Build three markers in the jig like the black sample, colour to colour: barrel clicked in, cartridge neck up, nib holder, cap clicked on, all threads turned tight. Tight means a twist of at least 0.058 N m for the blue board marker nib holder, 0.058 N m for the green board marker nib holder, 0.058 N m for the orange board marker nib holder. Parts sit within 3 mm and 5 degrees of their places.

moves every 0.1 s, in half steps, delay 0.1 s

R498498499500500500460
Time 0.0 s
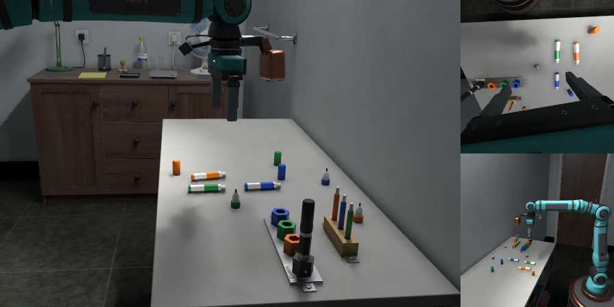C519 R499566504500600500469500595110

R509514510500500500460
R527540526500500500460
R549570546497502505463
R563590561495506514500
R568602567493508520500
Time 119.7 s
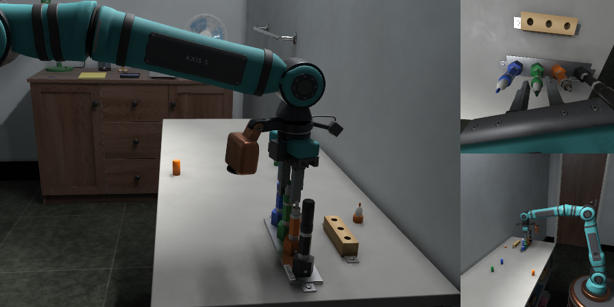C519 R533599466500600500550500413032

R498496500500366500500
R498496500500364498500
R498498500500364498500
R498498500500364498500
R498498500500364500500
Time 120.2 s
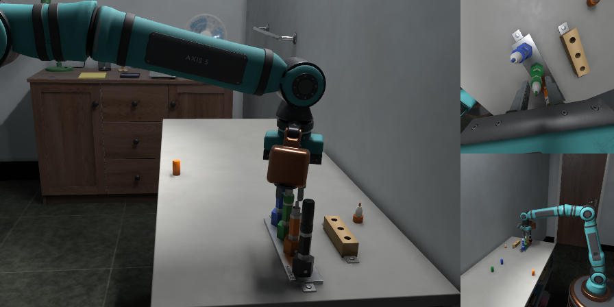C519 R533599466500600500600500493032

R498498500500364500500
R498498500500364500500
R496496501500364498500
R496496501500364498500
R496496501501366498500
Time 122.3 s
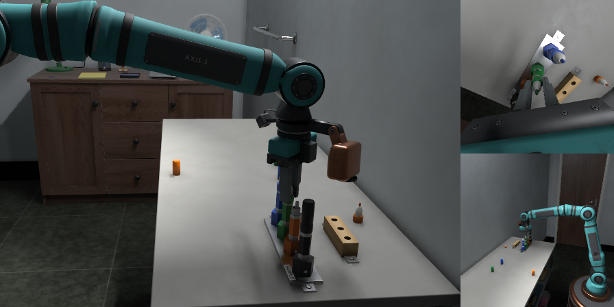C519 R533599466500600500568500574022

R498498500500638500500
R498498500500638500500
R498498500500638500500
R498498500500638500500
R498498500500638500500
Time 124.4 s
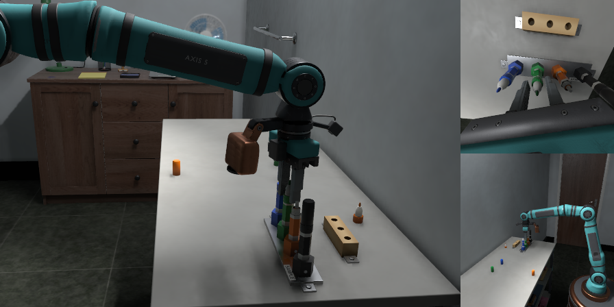C519 R533599466500600501551501414032

R498498500498366500500
R498498500498364500500
R498498500500364500500
R498498500500364498500
R498498500500366498500
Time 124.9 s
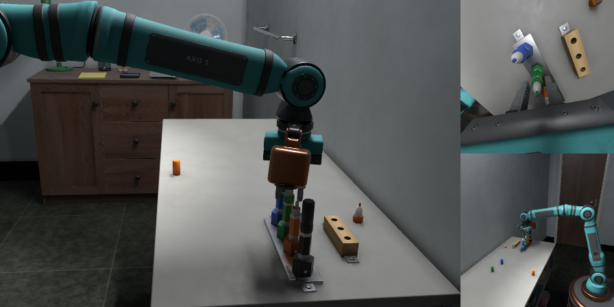C519 R533599466499600500600500505032

R496496501500400498500
R496496501500444500500
hold
hold
hold
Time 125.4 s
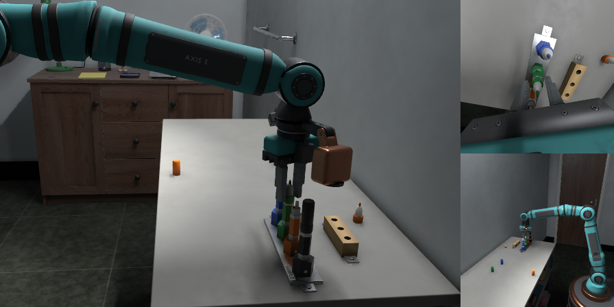C519 R533599466500600500582500557032

R498498500500502500484
hold
hold
hold
R498498500500502500500
R498498500500536500493
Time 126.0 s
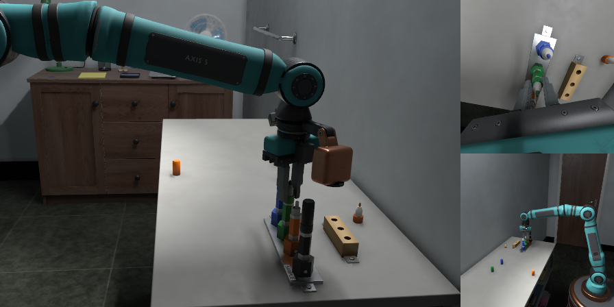C519 R533599466500600500583500556022

R500498498500580500504
R500498498500618498500
R498498499500634500500
R498498500500636500500
R498498500500638500500
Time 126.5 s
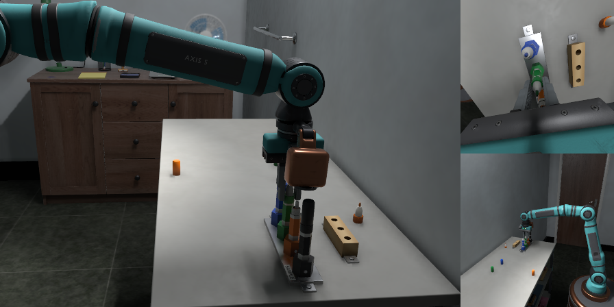C519 R533599466500600500600500503022

R498498500500638500500
R498498500500638500500
R498498500500630500500
R498498500500592500500
hold
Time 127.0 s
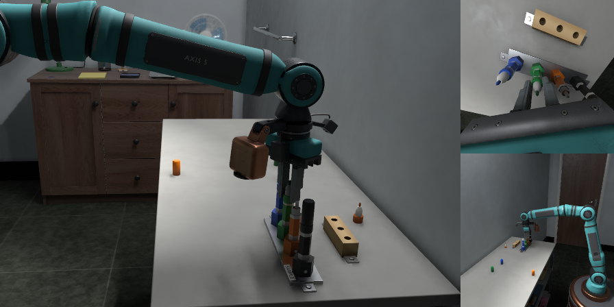C519 R533599466500600500556500417023

hold
R498498500502504500500
hold
hold
hold
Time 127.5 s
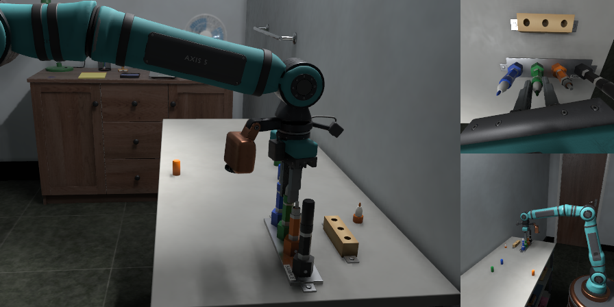C519 R533599466501600500537500407022

R498498500500500500510
hold
hold
R498496500
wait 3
R500468500
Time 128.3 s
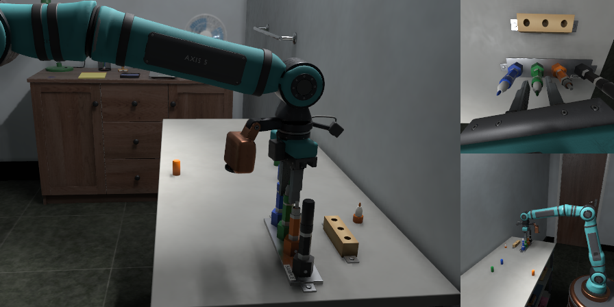C519 R533599466500600500537500407032

R507440504500496498512
R537430515500474490500
R566444531499446480500
R581468542495418470500
R575484545489402464500
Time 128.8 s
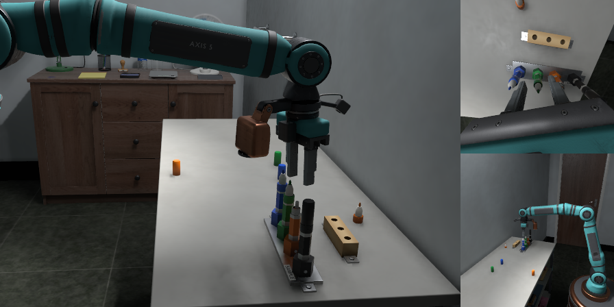C519 R540589469507600501554497416044

R565496544480394460500
R556508544471394458500
R551518545461396458500
R547522546452398458500
R540528544445402460500
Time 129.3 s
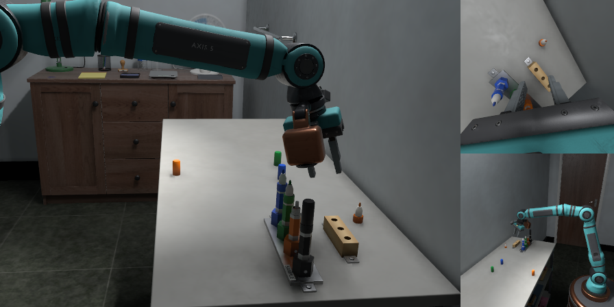C519 R555591479538593498592462488044

R535532543437406462500
R531536540430412466500
R528538536424416468500
R523540535417422471500
R522544531413426474500
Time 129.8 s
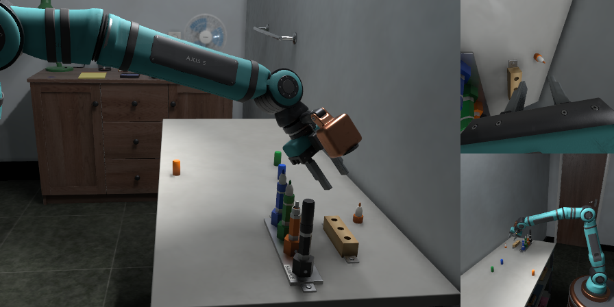C519 R562598487561578488568455558044

R522550531413436481500
R523556527418446486500
R525556518439464488500
R525552508463478493500
R516532500483490496500
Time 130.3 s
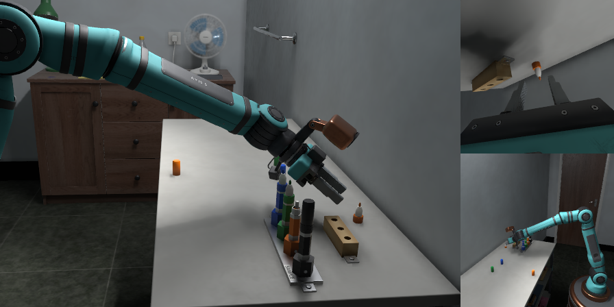C519 R568609493577559477531495595044

R508516498
hold
hold
R517510494
R534524487
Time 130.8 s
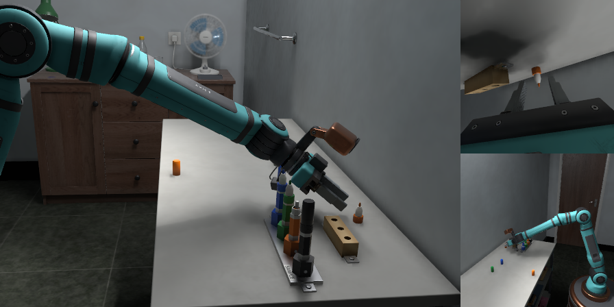C519 R569613493579557476529500596044

R546532484
R542530485
R531520490
R520512491
R511506495
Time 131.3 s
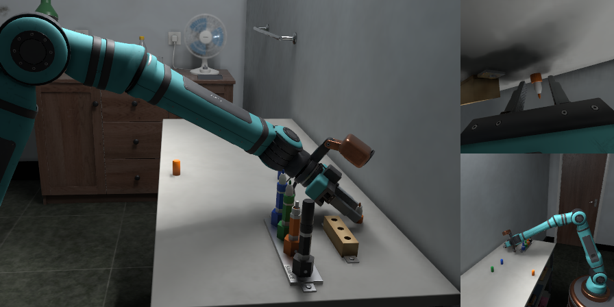C519 R578619490578557476529500596044

hold
hold
R498498500500500500472
hold
hold
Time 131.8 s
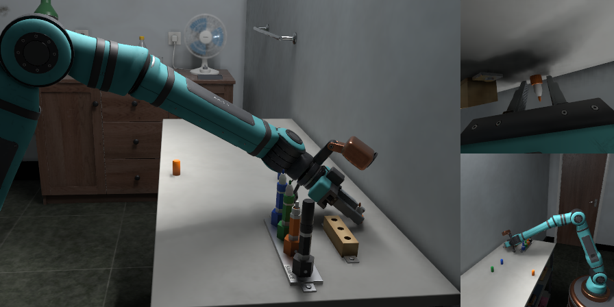C519 R579619490579557476529500596027

hold
hold
R498496499502500500493
R498496499502500500504
hold
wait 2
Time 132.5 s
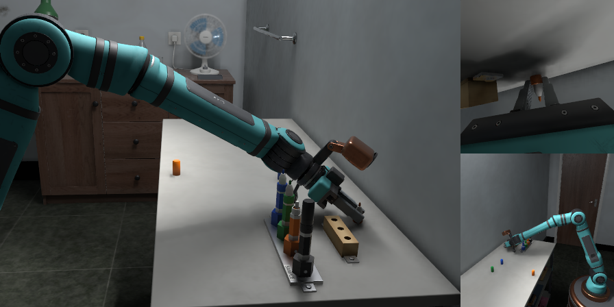C519 R579619490579557477529499596022

hold
R495472495
R484444487500500502500
R466412471502500508500
R445400454503498514500
R427400438504496516500
R415406424503496514500
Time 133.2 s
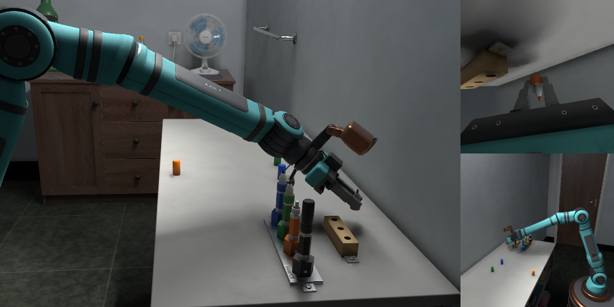C519 R573606484576561478528500596022

R407418418501496506500
R404426413500496498500
R403436409497496488500
R400444406494496483500
R403460409
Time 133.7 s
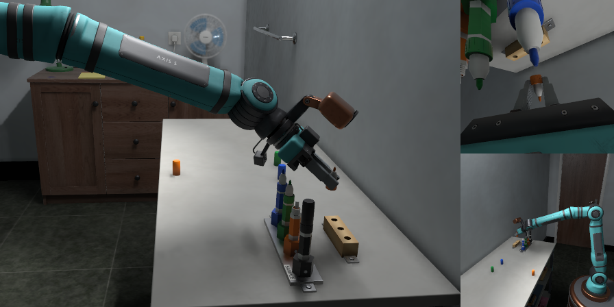C519 R555590468576563481525499597022

R411476417496500493500
R432500435
R453516454
R473518476500500500500
R487510491
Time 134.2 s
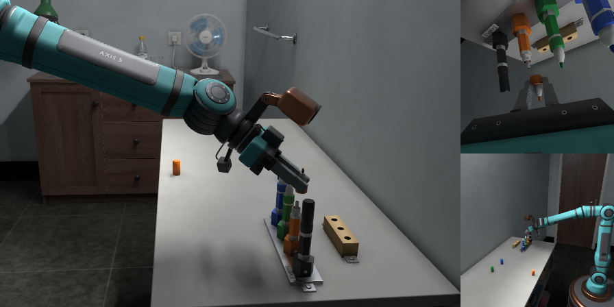C519 R538587451579557480524500597022

R495502497
hold
hold
hold
R498508499
R498520499
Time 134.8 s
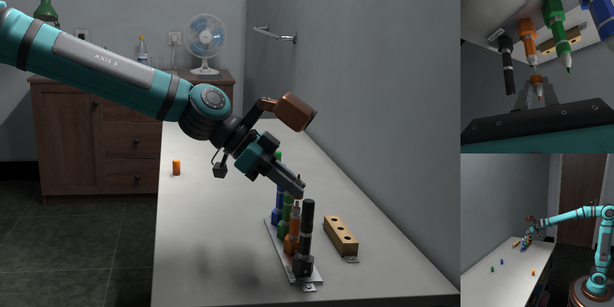C519 R537588451579557480524500597022

R498528500
R498528500
R498522500
R498514500
hold
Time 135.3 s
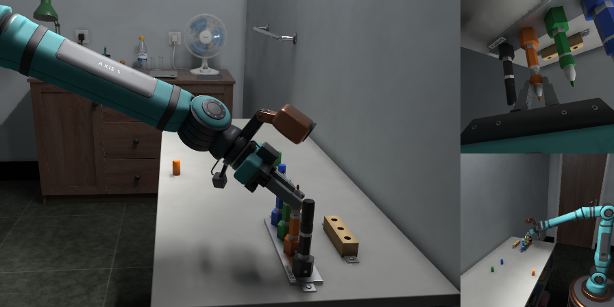C519 R537594450580557480524500597022

hold
hold
R498504499
R500510498500500502513
hold
hold
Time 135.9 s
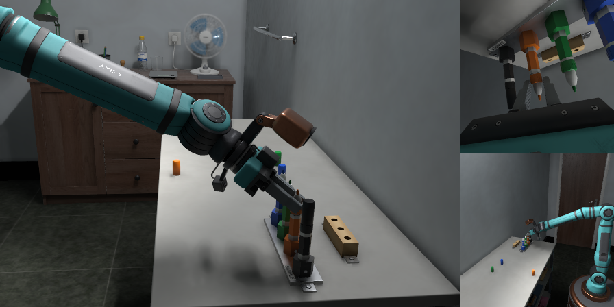C519 R537596450579558480524500597035

hold
hold
hold
R498498500501492506500
R498500500503484512500
R500498500504478517500
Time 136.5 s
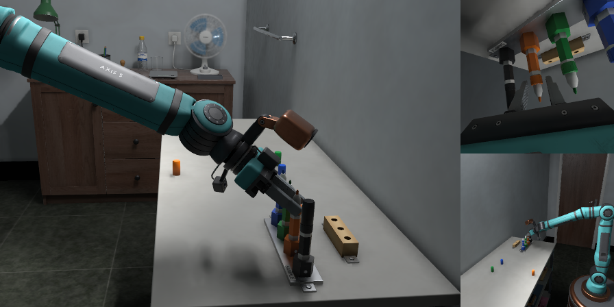C519 R537597450578560482522500598035

R500498502503474522500
R501498504502470524500
R499498504502464524500
R497498505501460527500
R495498505499452527500
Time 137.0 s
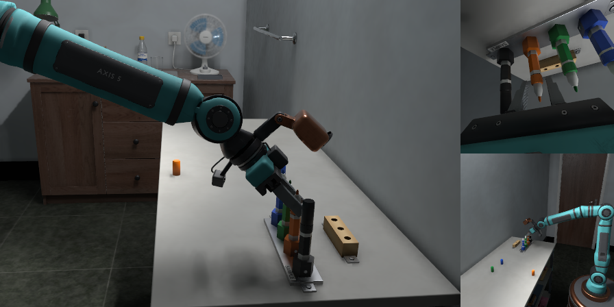C519 R537597451569572499501500600035

R496498507497444530500
R496498507492430533500
R493498506487416538500
R491500504479404540500
R490500502471398542500
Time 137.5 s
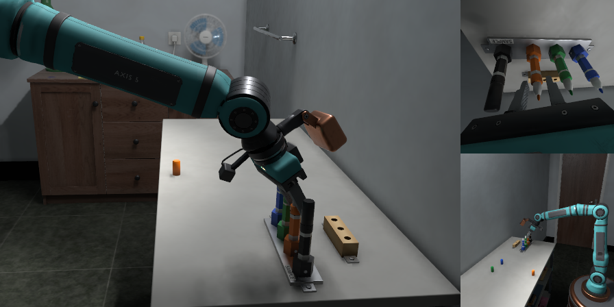C519 R537597452544587521454501589035

R490500500464394538500
R491500498457392534500
R491500496454388524500
R493500496454384516500
R495500495465374507500
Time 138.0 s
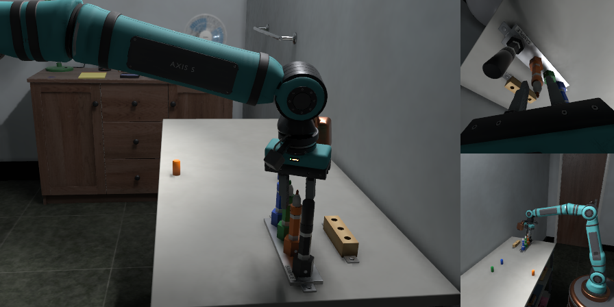C519 R535598451505599513404502528035

R498498499478368501500
R498498499489364499500
R498498500496364499500
R498498500498368499500
R498498500500372500500
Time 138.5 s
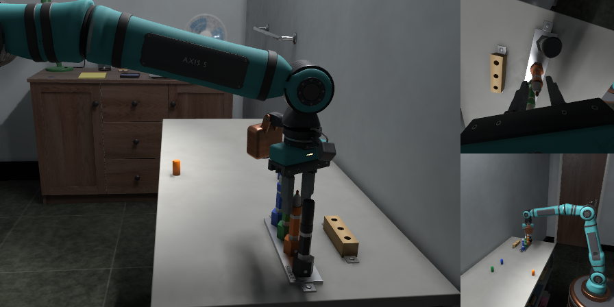C519 R535598451500600500424501435035

R498498500500390500500
R498498500500412500481
R498498500498444500500
R498496500498472500500
R498496500500490500500
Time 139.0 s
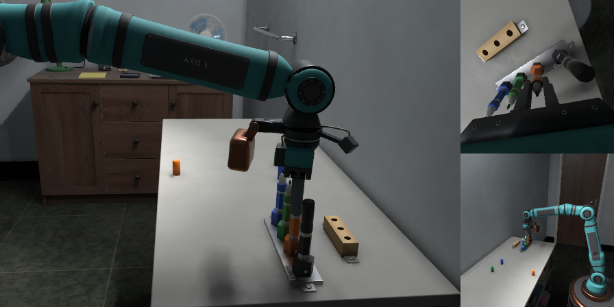C519 R535598451500600500482500402022

hold
R496496501500500500493
R496496501500500500504
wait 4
R498500500
R498504500500506500500
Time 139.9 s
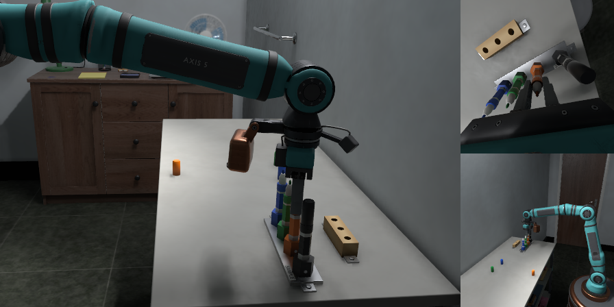C519 R535598451500600501484501401022

R498504500500544500500
R498504500500588502500
R499504502500622502500
R499504502500634502500
R499504502500638500500
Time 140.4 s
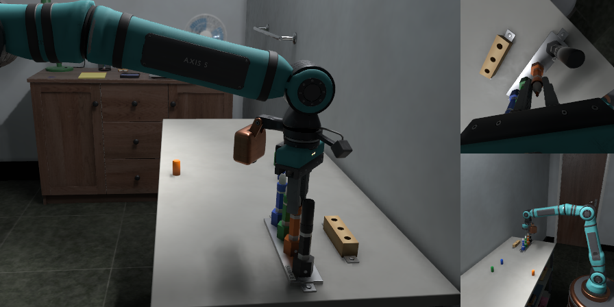C519 R535598451500600501438501422022

R498504500500638500500
R498504500500638500500
R498504500500636500500
R498504500500636500500
R498504500500638500500
